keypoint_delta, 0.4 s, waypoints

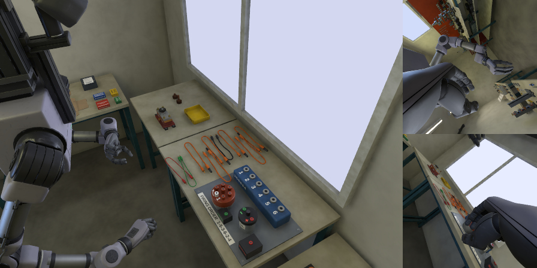R -269 1025 618, 47 80 37, 29 -54 79, 19, tips 15 30 124, 22 64 125, 5 64 125, -11 40 67, -27 38 60. L -371 816 844, 87 10 -48, 48 0 88, 26, tips 15 -27 124, 22 -67 125, 5 -68 125, -11 -40 66, -27 -38 60. Base. Camera 1983, -4 64 77, 100 6 0

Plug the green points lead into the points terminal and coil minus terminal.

R500500501502498503499503495t500500500i500499500m500500500r500500500l500500500 L500500501502499503498499495t500500500i500500500m500500500r500499500l500500500 B553600449
